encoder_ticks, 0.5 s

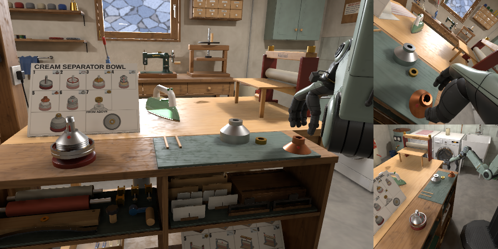R joints 64 12 102 23 -85 -35, 400 -434 953, 1 2 -100, 91 -41 0, 62, tips 19 16 149, 28 97 150, 5 97 150, -16 98 146. Torso joints 755. Camera -19 345 1199, 77 -56 -30, -58 -81 2
2774,2186,3205,2311,1086,1647,62,19,16,149,28,97,150,5,97,150,-16,98,146,755

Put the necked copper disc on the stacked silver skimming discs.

2772,2179,3200,2307,1104,1640,62,20,15,149,28,98,150,5,97,150,-16,98,146,755
